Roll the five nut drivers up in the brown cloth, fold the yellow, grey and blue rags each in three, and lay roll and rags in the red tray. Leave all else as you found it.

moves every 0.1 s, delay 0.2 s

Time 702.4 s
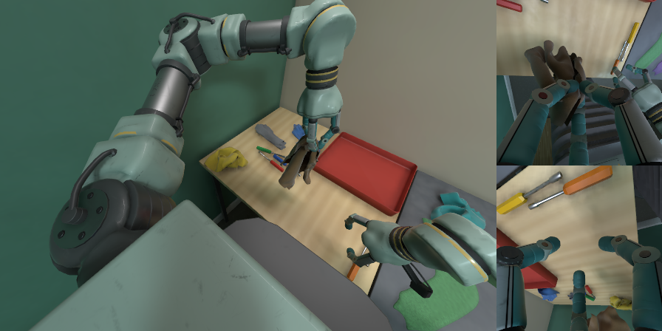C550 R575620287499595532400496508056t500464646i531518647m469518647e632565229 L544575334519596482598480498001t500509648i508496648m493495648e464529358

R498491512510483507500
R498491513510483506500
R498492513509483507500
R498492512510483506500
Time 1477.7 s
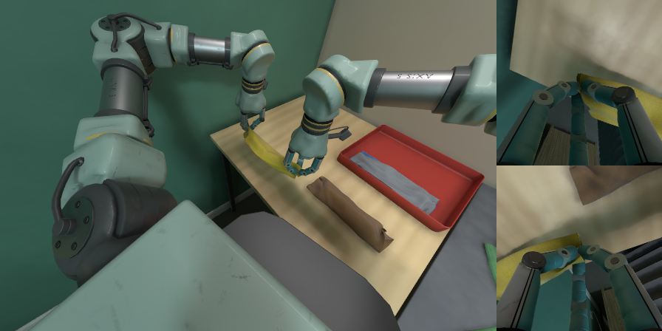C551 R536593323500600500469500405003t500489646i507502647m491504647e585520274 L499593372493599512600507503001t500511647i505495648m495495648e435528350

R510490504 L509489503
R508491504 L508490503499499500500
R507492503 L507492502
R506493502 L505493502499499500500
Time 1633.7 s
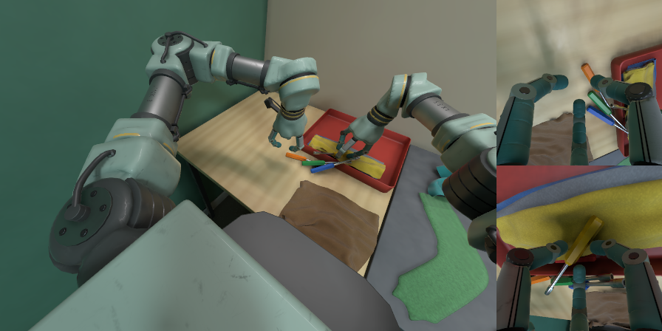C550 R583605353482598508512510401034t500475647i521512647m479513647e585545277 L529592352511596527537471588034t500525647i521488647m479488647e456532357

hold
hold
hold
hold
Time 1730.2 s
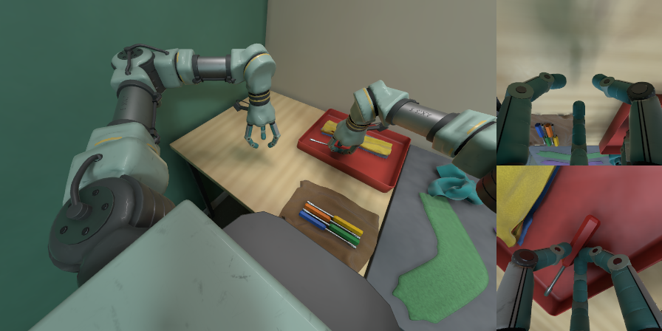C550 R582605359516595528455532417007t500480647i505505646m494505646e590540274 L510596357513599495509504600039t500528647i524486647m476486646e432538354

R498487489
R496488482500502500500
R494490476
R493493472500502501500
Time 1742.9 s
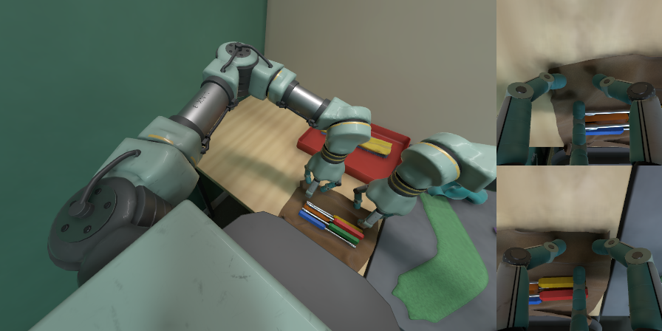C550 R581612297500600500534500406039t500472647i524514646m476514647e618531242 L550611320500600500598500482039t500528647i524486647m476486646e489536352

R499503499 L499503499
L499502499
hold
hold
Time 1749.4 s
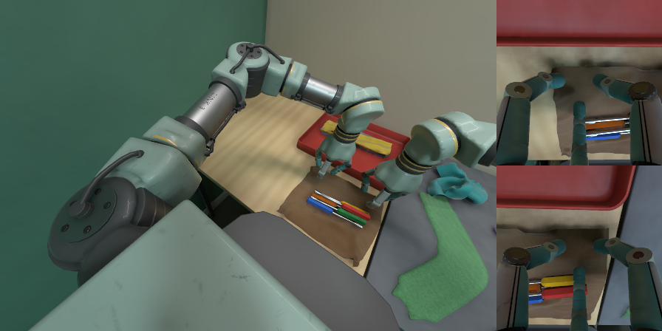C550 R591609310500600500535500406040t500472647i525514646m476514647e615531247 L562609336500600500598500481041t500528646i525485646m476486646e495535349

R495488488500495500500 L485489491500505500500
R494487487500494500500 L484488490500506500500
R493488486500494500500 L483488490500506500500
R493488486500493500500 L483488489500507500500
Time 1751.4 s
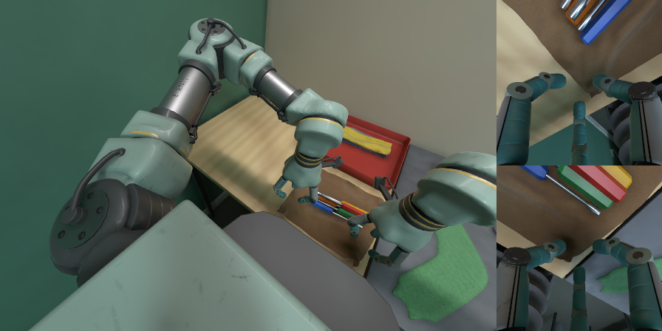C550 R569603277500600500587500450040t500472647i524514646m476514647e620522234 L529603310500600500564500423040t500528646i524486646m476486646e478526354

R490508488500496500500 L490508487500504500500
R491507490500497500500 L491507489500504500500
R493506491500498500500 L492506491
R494504493500498500500e498500504 L494504493500502500500
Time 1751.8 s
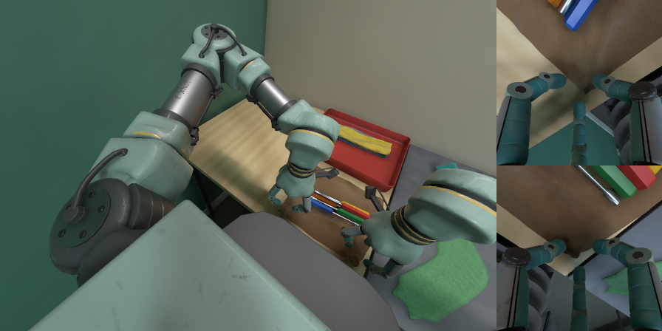C550 R565606273500600500589500455040t500472647i524514646m476514647e620524236 L525606305500600500559500419040t500528646i524486646m476486646e478528354

R496503495e499500502 L496502495
R498500498500499500500
R499500499
L500499499
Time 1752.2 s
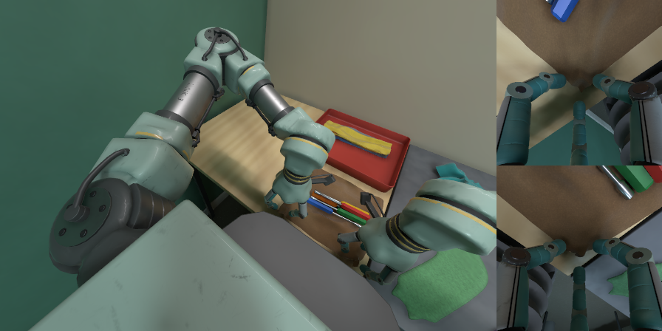C550 R563608271500600500590500457040t500472647i524514646m476514647e619524237 L523608303500600500557500418040t500528646i524486646m476486646e480530354

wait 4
R499499499
hold
hold
R499502499 L500502499
R499505498 L500505499
R500508497 L501508498
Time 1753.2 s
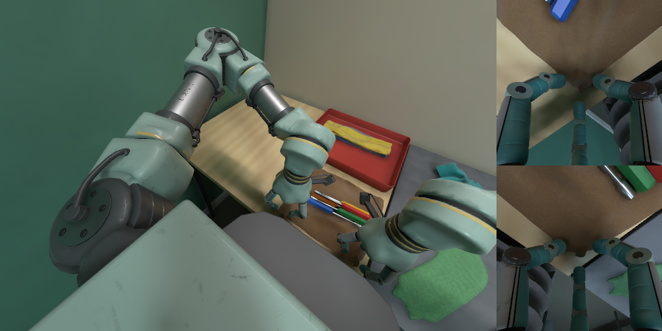C550 R563608271500600500591500458040t500472647i524514646m476514647e619524238 L523608303500600500557500418040t500528646i524486646m476486646e480530354

R500508497 L501508498
R500507498 L500507498
R500506499 L499506499
R500505499 L499505499
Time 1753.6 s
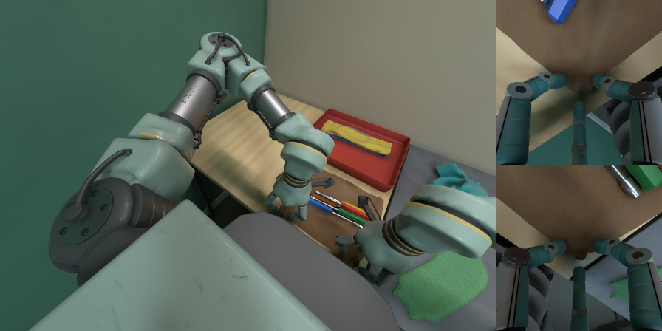C550 R563611270500600500591500458040t500472647i524514646m476514647e620526238 L524611303500600500557500418040t500528646i524486646m476486646e481532354

R499505499 L500505499
R499503499 L500503499
hold
hold
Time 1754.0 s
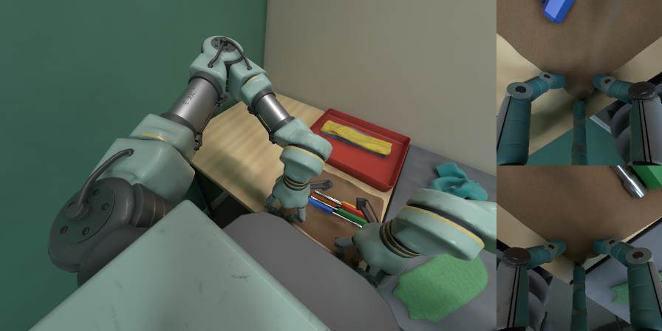C550 R563613270500600500590500457040t500472646i524514646m476514647e620528238 L524613303500600500557500418040t500528646i524486646m476486646e481534354

Rt500505500i496498500m504497500 L500500499t500495500i496502500m503502500
R499500500 L501500499
R499501501i496498500m505497500 Lm503502500
R499501501t500505500i496498500m505497500 L501500499t500495500i497502500m504502500
R500501501t500505500i496498500m505497500 L501500499t500495500i497502501
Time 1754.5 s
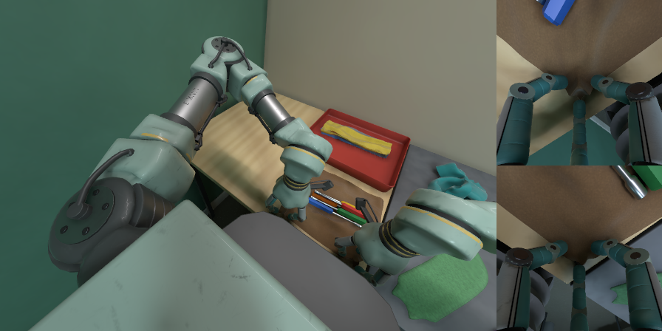C550 R563613270500600500591500458034t500475647i521513646m479512647e620528239 L524613303500600500557500418034t500525647i521488646m478488646e482534354

R500501501t500505500i497497500m505497500 L501500499t500495500i497502501m504502501
R500501501t500500499i496497500m505497500 L501501499t500494499i496502500m504502500
Ri496497500m505497499 L501501499t500494499i495503500m504502500
R500501501t500499500i496498500m505497500 L501501499t500494500m505502500
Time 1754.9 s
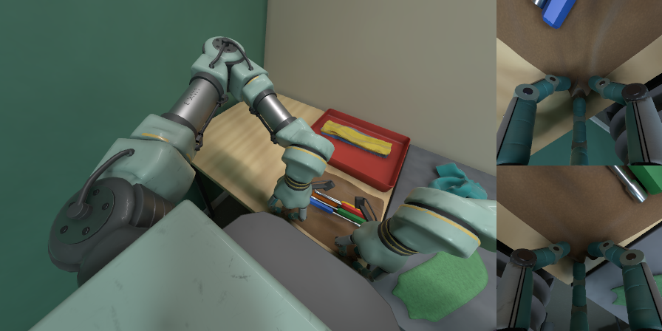C551 R566617272499600500591501459024t500478647i518510646m484509647e624532241 L528617303500600500558500419027t500522647i518490647m482490647e485537354

Ri496498500m505497500 Lt500495500i496503500m504502500
Rt500499500i497498500m504498500 L500500499t500495500i496503500m504502500
Rt500499500i496498500m505497500 Lt500494500i496503500m505503500
Ri496498500m505497500 Lt500499499i496503500
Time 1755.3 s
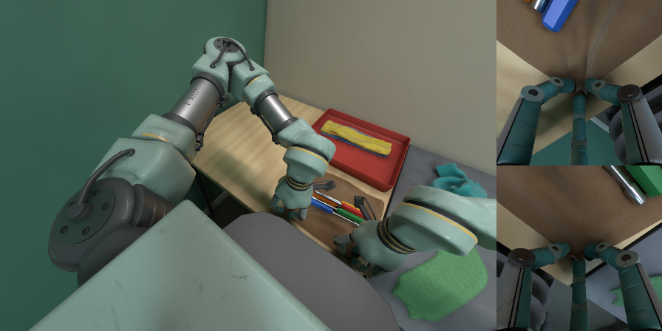C550 R563613272500600500591500458017t500477647i513508646m490506647e619528240 L526613302501600500557500418016t500517647i513492647m486492647e483534354

Ri497498500 Li496503500m505503500
Ri496498500m505497500 L498501500i495503500m505503500
Ri496497500m505497500 Li495502500m505503500
Ri495497500m506497499 Li495502500m506503499
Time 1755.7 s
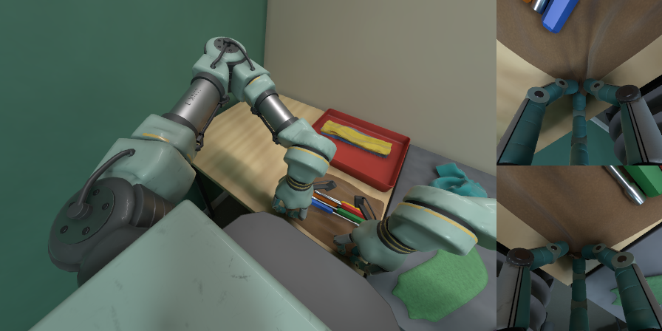C550 R563613272500600500591500458013t500476647i511506647m493503647e619528240 L526613302500600500557500418008t500515647i508496647m491495647e483534354

Rt500503499i495498498m506498497 Li498500499m507503499
R499502500t500509497i488494493m512494492 Lm507504499
Rt500513495i483491489m518491487 Lt500497499i493503496m507504496
Rt500512495i482491488m519492487 Lt500492496i485506492m513507491
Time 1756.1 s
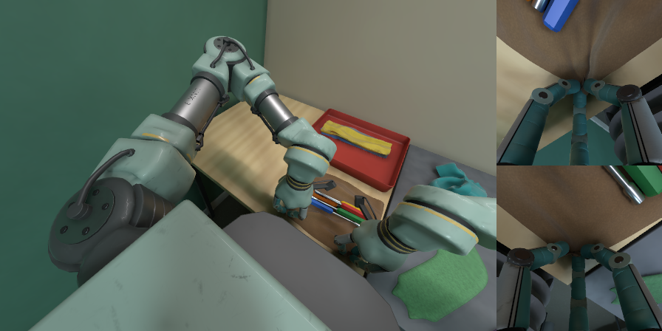C551 R567617273500600500591500459010t500477646i510505648m495501648e623532242 L529617303500600500558500419005t500515646i508497648m493496648e486537354

Lt500488494i479509487m518510486
Rt500508497 Lt500489495
Li480508488
hold
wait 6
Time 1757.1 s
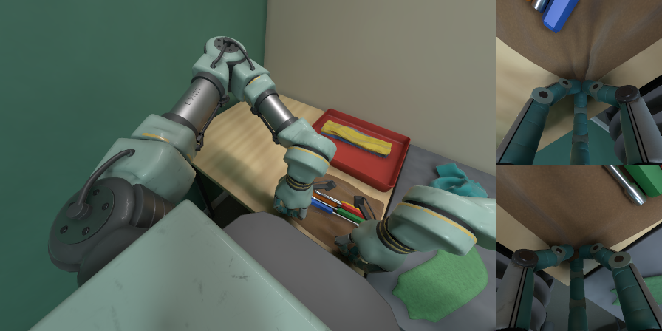C550 R563613271500600500591500458005t500483644i509503646m495499646e619528240 L526613303500600500557500418002t500513645i507499647m494499647e483534354

hold
hold
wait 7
R499500500
R498500500 L500500498
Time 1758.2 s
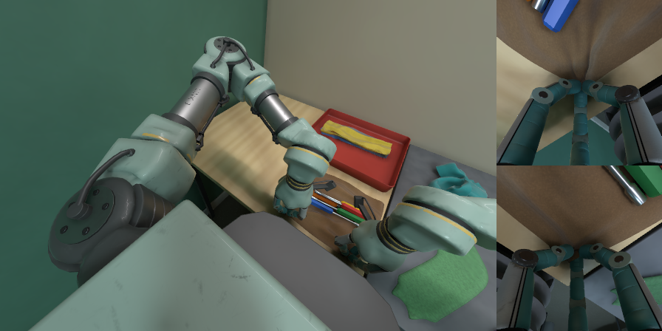C550 R563613271500600500591500458005t500483644i509503646m495499646e619528240 L526613303500600500557500418002t500513645i507499647m494499647e483534354

R497499501
R497499501 L500500498
R497499501 L500499498
R497499501
R497499501m519493488 L500499498
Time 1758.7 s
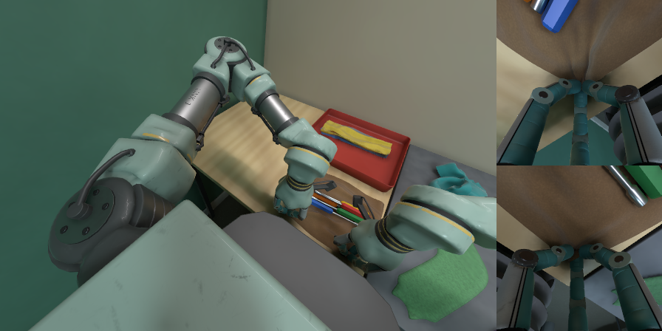C550 R562613272500600500591500458005t500483644i509503646m495499646e619528241 L526613302500600500557500418002t500512645i507499647m494499647e483534354

R497498500 L500499498
hold
hold
hold
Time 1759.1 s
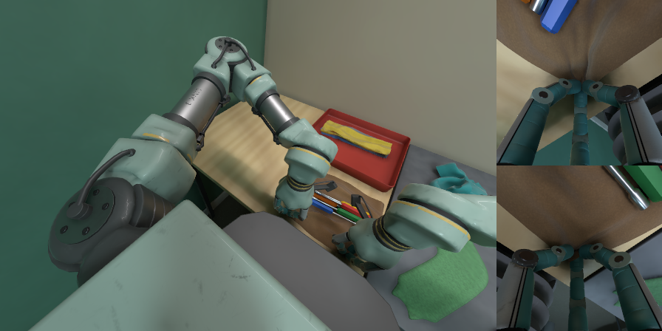C550 R561613272500600500591500458005t500483644i509503646m495499646e618528242 L526613302500600500557500418002t500513645i507499647m494499647e484534354

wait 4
R501496500 L500496500
R501492501 L500493501
R502489501501501501500 L501490502499499499500
R503488501501503501500 L501489502499498499500
R504489502502506503500 L501489503497494497500
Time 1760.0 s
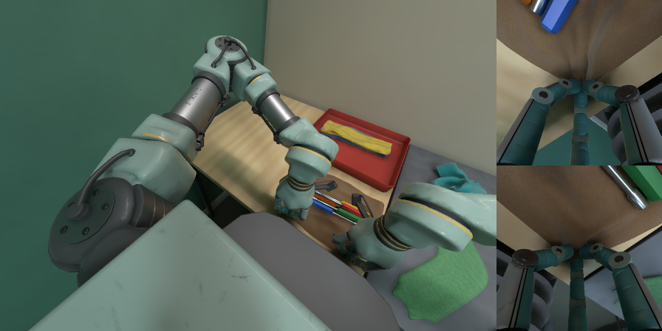C550 R561612272500600500590500457005t500483644i509503646m495499646e618528241 L526612302500600500557500418002t500513645i507499647m493499647e484533354

R504489503503508504500 L501490503496492496500
R504489503504510506500 L501491504495490495500
R504489503504511506500 L502492503495489495500
R505490503504512506500 L502492504495488496500
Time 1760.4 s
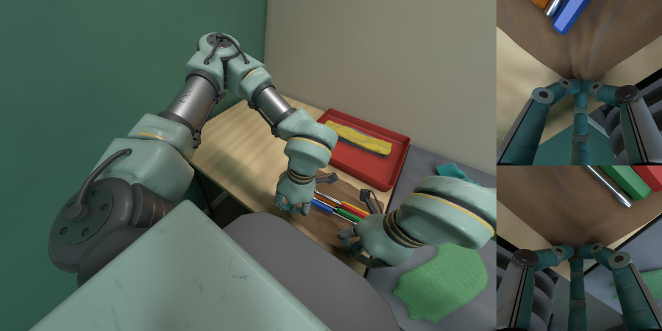C550 R563608274497600502588504452005t500483644i509503646m495499646e620526237 L527609303503600497562496422002t500513645i507499647m493499647e479532355

R506491504503513506500 L502492504494487496500e482504503
R506491505503513507500 L503492505494487496500
R506491505503513507500 L503492505494487496500
R506491505503513507500 L503493506494486496500
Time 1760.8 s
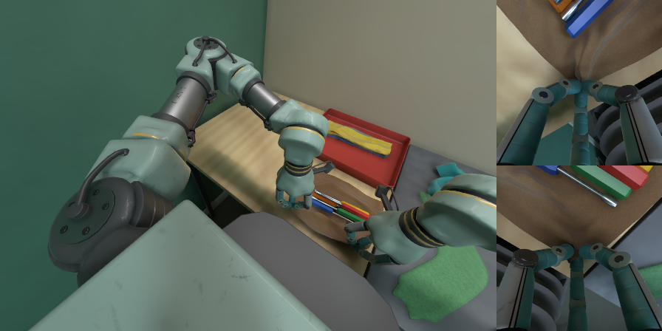C550 R565605275490599508579513440005t500483644i509503646m495499646e624528230 L528606305509599491572487432002t500512645i507499647m493499647e472534356

R506491505502514507500 L503492506494486496500
R505492505502515507500 L503493505493485497500
R505493505501517508500 L503494505492484498500
R505494505500518509500 L503495505491482498500
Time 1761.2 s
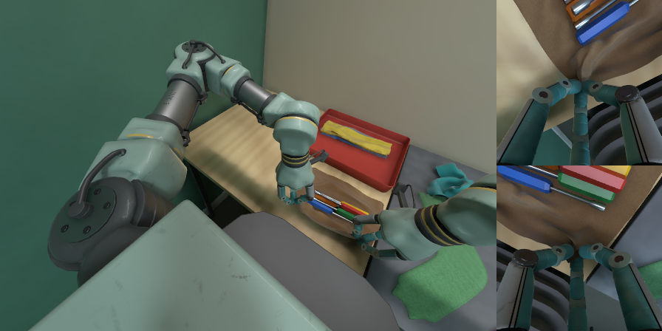C550 R567602278483598513567521429005t500483644i509503646m495499646e627531223 L529604307516598486582479446002t500512645i507499647m493499647e465536358

R506494505500518510500 L504495505490481498500
R506495505500518510500 L503495505490481498500
R505495505500518510500 L503496504490482499500
R505495505499519510500 L503496505490482499500
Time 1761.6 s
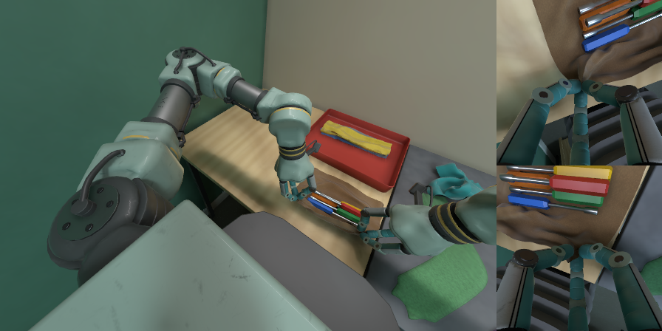C550 R569600280476595518547528416005t500483644i509503646m495498646e629534217 L531602309522595480590472468002t500512645i507499647m493499647e459540358

R505495504499519510500 L504496505490482499500
R505495505499519510500 L503495505490481499500
R505496504498518509500e502506490 L503496504491481500500
R505496504497518509500 L503497504491481502500
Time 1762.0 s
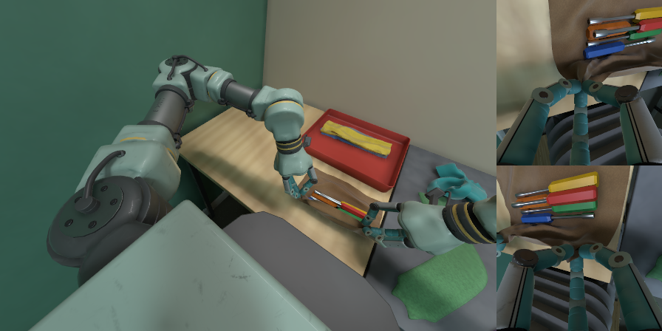C550 R571599282469592524523532408005t500483644i509503646m495498646e630539212 L532601311529592473595468493002t500512645i507499647m493499647e453544359

R504497504495518508500 L503498504491482503500
R504498504494519509500 L503498504491482504500
R504498504494519508500 L503498504491482504500
R504498504494519508500 L503497504490482504500
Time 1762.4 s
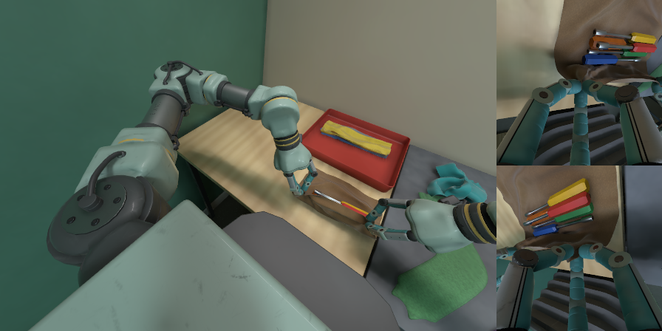C550 R573597284465589528497529404005t500483644i509503646m495498646e631541208 L534600312534589470594471519002t500512645i507499647m493499647e450547358

R504498504495518508500 L503497504490482504500
R503498504494518509500 L503497504490482505500e498502500
R504498504494518509500 L503498503491481505500
R504498504494518508500 L503498504491482505500
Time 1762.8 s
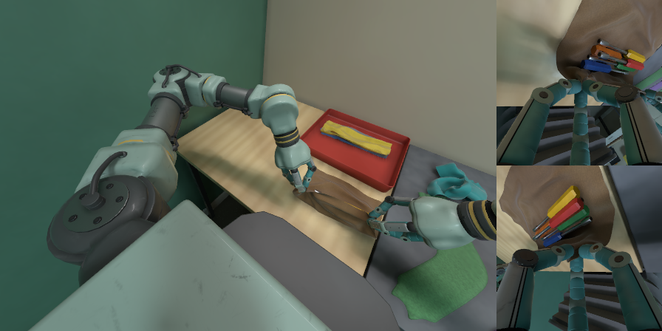C550 R574597286463588530472521406005t500483644i509503646m495498646e631543207 L535599314536587468588479543002t500512645i507499647m493499647e448549358

R504498504494518508500 L503498504491482504500
R503498503494517508500 L503498504491483504500
R503498503495515507500 L502498503492485504500
R502498502497510504500 L501499501495490502500
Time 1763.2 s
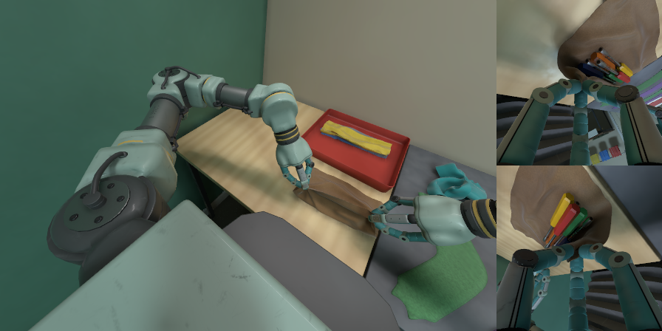C550 R576597288460586532450509414005t500483644i509503646m495499646e632545206 L537599316538586466577491564002t500512645i507499647m493499647e447550358

R501498501499505502500 L500499500498495501500
L500499499
R499499499
hold
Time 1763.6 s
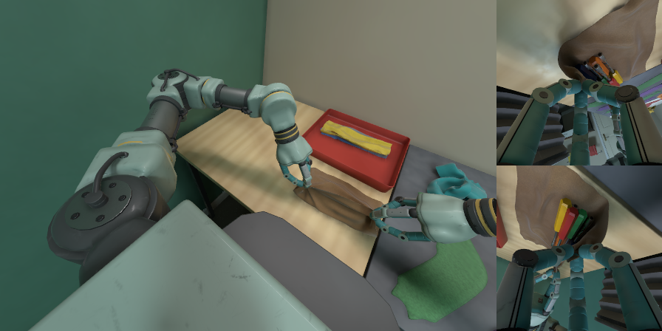C550 R577597289459585534438502422005t500483644i509503646m495499646e632546206 L537599316541585465567498574002t500512645i507499647m493499647e447552358

hold
hold
R501499500499503501500 L500498501499497501500
R502499502497506503500 L501498502497494502500
R504498504496509504500 L503498504495491503500
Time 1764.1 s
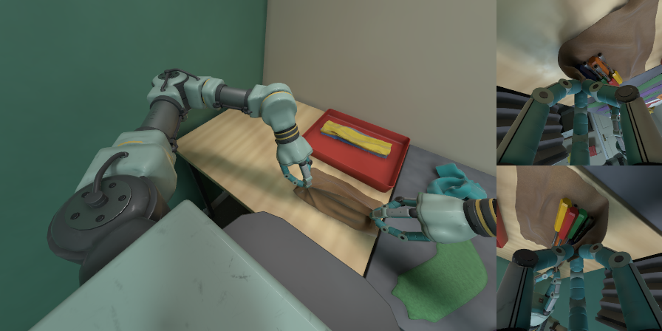C550 R576597289459585534438502422005t500483644i509503646m495499646e632546205 L538599316540585466567498574002t500512645i507499647m493499647e447552358

R504498505495510505500 L504499505494489504500
R505498505495511505500 L504499506494489504500
R505499504494512505500 L503498505494488505500
R506499504494512505500 L503498505494488504500
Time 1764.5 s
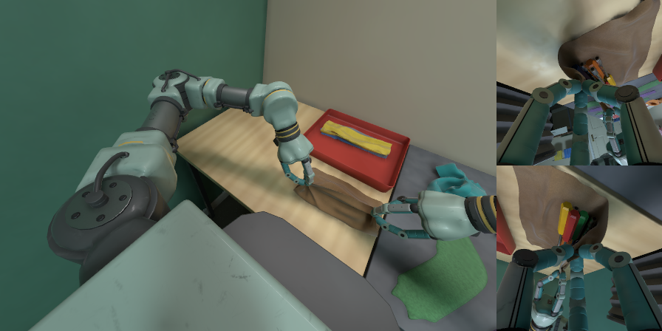C550 R578596290459584534430494429005t500483644i509503646m495499646e632546206 L539599318541584465558506581002t500512645i507499647m493499647e447552358

R506499504495512505500 L503498505495488504500
R505498505495512505500e500498503 L504499505495489504500e502502501
R505498504495511504500 L503499505495489505500e503498501
R504498504496509504500 L503498504495491504500e505500500
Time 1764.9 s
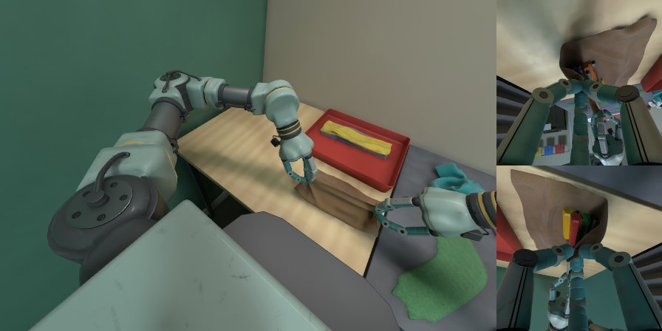C550 R580597292458584535421485441005t500483645i509503646m495499646e632547207 L540599320542584465545515588002t500513645i507499647m493499647e448553358

R504498503497507503500 L502498503496492503500e504501500
R502498501498505502500 L501498502
hold
hold
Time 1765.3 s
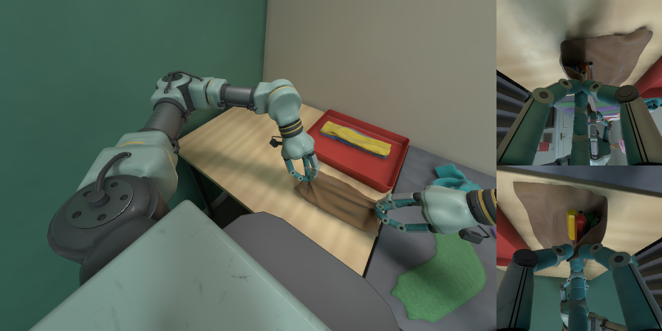C551 R588599297458584535416478450005t500483645i509503646m495499646e638549210 L547602324542584465534522592002t500512645i507499647m493499647e454556360

hold
hold
R501500500499502501500 L500500500499497501500
R502501501498505502500 L501501501497495502500
R503503503496508503500 L502502503496492503500
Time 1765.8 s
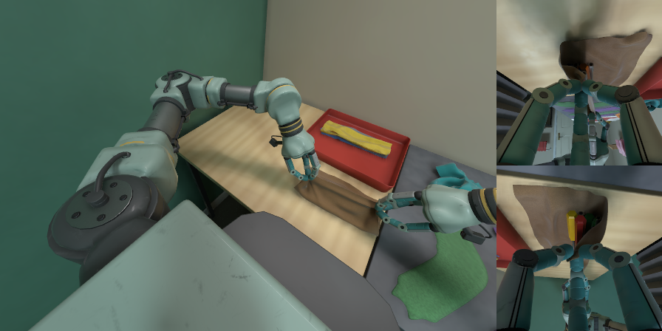C550 R582596294458584535415478452005t500483645i509503646m495499646e632546207 L542598322542584465533522592002t500512645i507499647m493499647e448553358

R503503503496509504500 L502502503495491504500
R504504504495510505500 L501502503495490504500
R504503503496510505500 L501502503495490504500
R505503503496510504500 L502503504495490504500
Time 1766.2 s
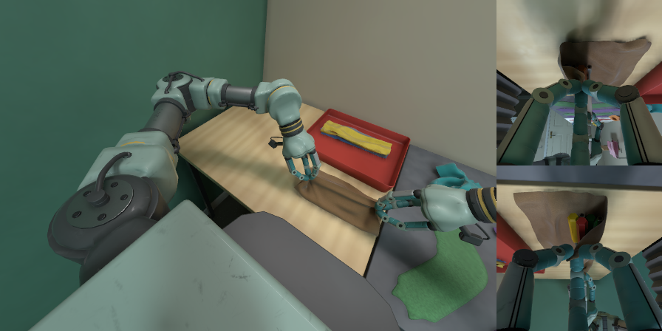C550 R583597295458584535413473460005t500483645i509503646m495499646e631547208 L543599323542584465525527593002t500512645i507499647m493499647e449554358

R504503503496510504500 L502503504495490504500
R505504503495510504500 L502503504494490504500
R504504503495510505500 L501503503495490504500
R504504503495510504500t500508496 L501504503495490504500
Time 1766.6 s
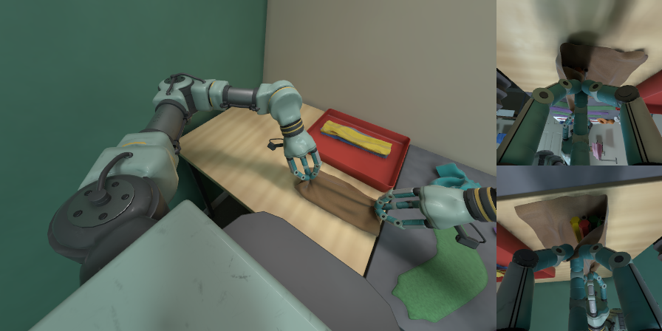C550 R584599296457583536410466472005t500483645i509503646m495499646e631548208 L544601324542583464512534593002t500512645i507499647m493499647e450555358

R504504502495511504500 L501504503495490504500
R504505502495511504500 L501505504495490504500
R504505501495511504500 L501505503495489505500
R504505502495511504500 L500505503495489505500
